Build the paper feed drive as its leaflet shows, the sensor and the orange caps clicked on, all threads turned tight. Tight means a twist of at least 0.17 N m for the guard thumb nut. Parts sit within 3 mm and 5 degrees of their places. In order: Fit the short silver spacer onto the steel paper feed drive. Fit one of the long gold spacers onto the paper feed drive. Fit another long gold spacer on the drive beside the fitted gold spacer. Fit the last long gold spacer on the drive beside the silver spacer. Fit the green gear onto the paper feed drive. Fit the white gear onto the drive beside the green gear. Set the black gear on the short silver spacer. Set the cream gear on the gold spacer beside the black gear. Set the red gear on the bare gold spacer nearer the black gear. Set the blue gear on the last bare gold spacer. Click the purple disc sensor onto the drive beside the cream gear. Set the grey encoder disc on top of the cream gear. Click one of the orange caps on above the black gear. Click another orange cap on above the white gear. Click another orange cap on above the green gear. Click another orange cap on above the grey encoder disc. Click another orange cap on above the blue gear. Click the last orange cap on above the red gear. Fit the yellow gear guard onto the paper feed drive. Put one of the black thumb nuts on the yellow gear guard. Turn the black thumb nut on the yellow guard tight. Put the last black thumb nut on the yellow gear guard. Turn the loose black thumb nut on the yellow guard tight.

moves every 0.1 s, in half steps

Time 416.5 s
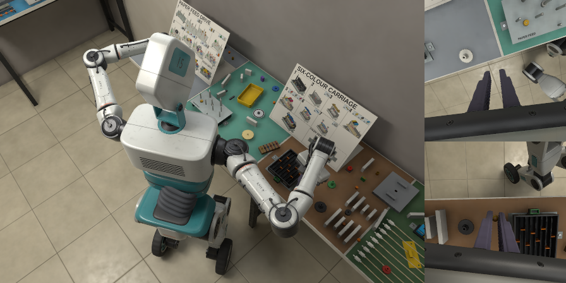C555 R569813407484598490449500586012e540752348 L434807547500600500550500414019e364739520

R461454581500494502500
R455476593500492502500e567476548
R452492597500492502500e574472563
R451500600500492502500e582490571
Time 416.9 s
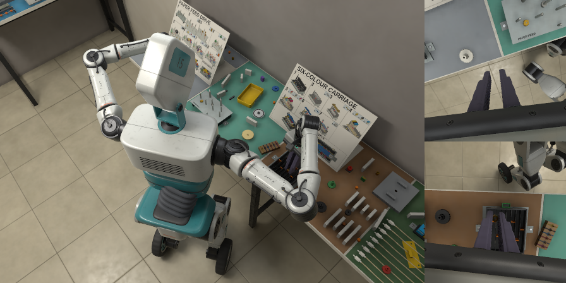C555 R560809424484598488444501583012e554748359 L434807547500600500550500414019e364739520

R453502601502492502500
R453502601502494502500
R451502600502494502500
R448502598502492502500
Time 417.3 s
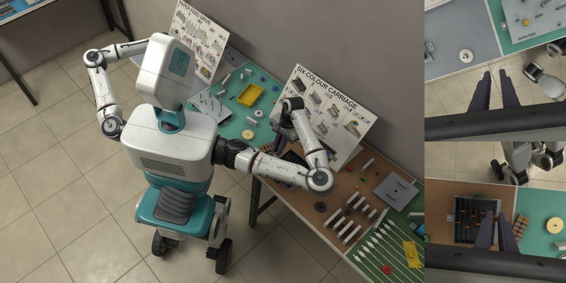C555 R549809448485598487439501579012e573753381 L434807547500600500550500414019e364739520

R446500599502492502500
R446500595500492502500
R443500593500492502500e523564653
R439500592502492500500e503542646
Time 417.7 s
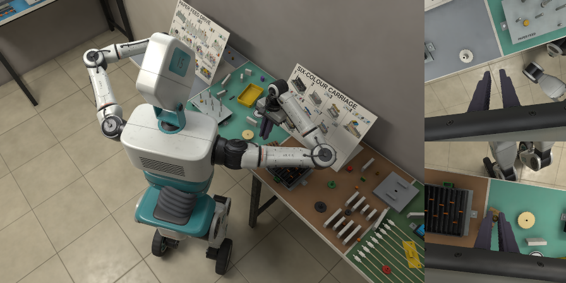C555 R536809469485598486434500576012e583769414 L434807547500600500550500414019e364739520

R436500588502492500500e490516633
R433500585502492500500e484492613
R431500583502492502500e476476605
R429500584502492502500e468464596 Le502494498
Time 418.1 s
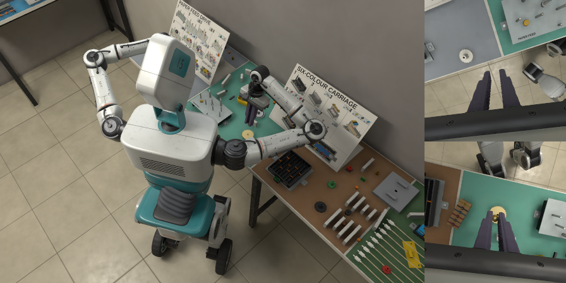C555 R521809487486598485430501571012e579768442 L434807547500600500550500414019e364739520

R429500584502494502500e463456591 Le502488498
R431500581502492502500e453464589
R431502581502492502500e446482586
R429502582502492502500e439476582
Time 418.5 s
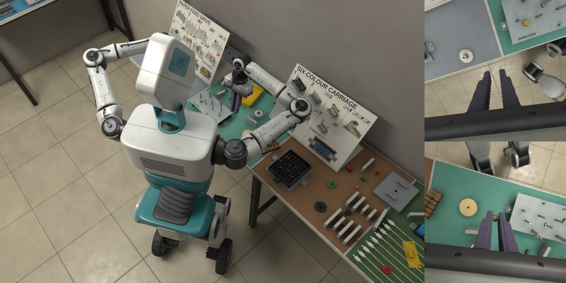C555 R508809503487598484426501568012e568761463 L434807547500600500550500414019e364738519

R430506579502492502500e435478574
R437518574e441498561
R447532562502496502500e447508549
R467534539
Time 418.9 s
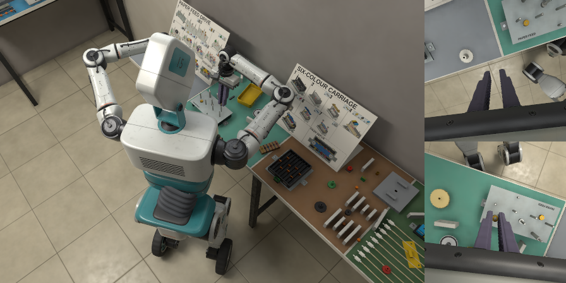C555 R493814520488598483423501564012e554759477 L434807547500600500550500414019e364738519

R487530517
R497518505
hold
hold
hold
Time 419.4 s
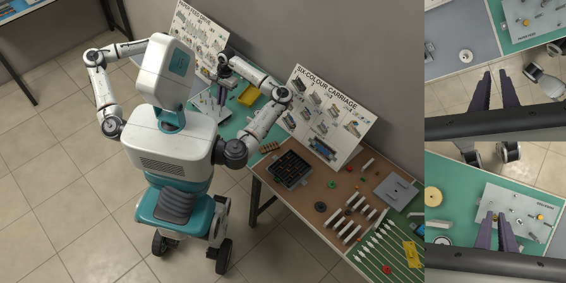C555 R492817521488598485423500564012e553761479 L434807547500600500550500414019e364738519

R500506502
R500510502
R500512500
R500512500
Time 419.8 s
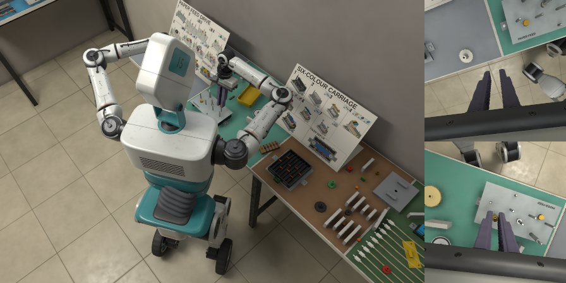C555 R492819521487598484423500564012e553762479 L434807547500600500550500414019e364738519

R500512500
R500510500
R500506500
hold
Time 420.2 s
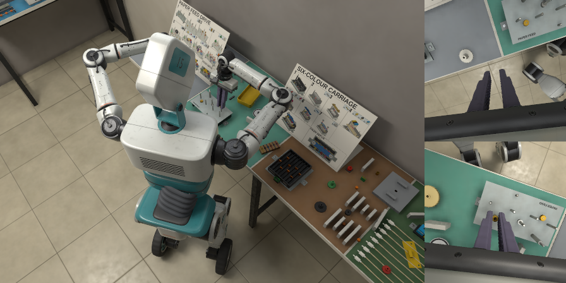C555 R492821521487598484423500564012e553763479 L434807547500600500550500414019e364738519

hold
R500510500
R500522500
R500530500
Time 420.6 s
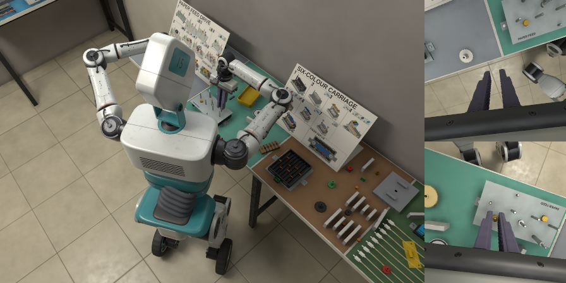C555 R492823521488598484423500564012e553764479 L434807547500600500550500414019e364738519

R500532500
R500526500
R500516500500500500510
R500506500500500500507
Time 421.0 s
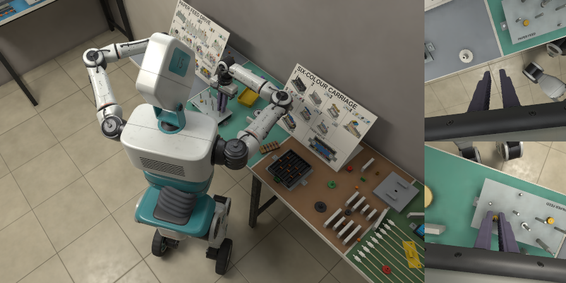C555 R492829521487598484423500564012e553767478 L434807547500600500550500414019e364738519

R500502500
hold
hold
hold
